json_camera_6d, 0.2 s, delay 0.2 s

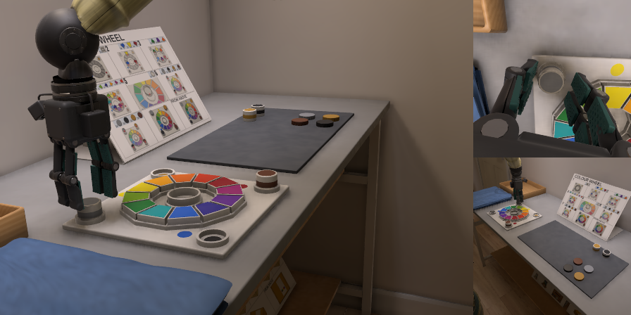R -233 51 811, 4 95 30, 62 -25 74, 51. Camera 343, -3 -95 -30
{"arm": {"position": [-0.233, 0.051, 0.811], "rotation": [-0.781, -0.161, 0.604, 0.624, -0.255, 0.739], "gripper": 0.051}}

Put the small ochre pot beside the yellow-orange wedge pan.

{"arm": {"position": [-0.207, 0.008, 0.864], "rotation": [-0.788, -0.160, 0.594, 0.614, -0.257, 0.746], "gripper": 0.051}}
